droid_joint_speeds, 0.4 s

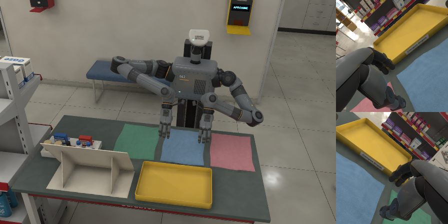R joints 93 76 -86 131 -117 68 -98, 453 -99 139, 0 0 -100, 100 3 0, 59, tips 17 12 124, 27 87 125, 6 87 125, -16 86 121. L joints 29 46 -41 144 25 -105 69, 449 102 137, -1 -1 -100, -100 -1 1, 66, tips 17 -5 124, 27 -88 125, 6 -88 125, -16 -85 121. Torso joints 594. Base. Camera 1846 94 1200, -83 -12 -55, -17 98 4

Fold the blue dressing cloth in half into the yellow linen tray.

[-0.22, -0.22, -0.16, 0.22, -0.49, 0.08, 0.44, 0.42, 0.000, 0.011, 0.000, 0.000, -0.002, 0.000, 0.000, -0.001, 0.000, 0.001, -0.002, 0.000, -0.76, -0.51, -0.19, 0.00, -1.02, 0.06, -0.43, 0.38, 0.000, -0.001, 0.000, 0.000, 0.003, 0.001, 0.000, 0.005, 0.000, 0.000, 0.000, 0.000, -0.002, 0.000, 0.000, 0.000]
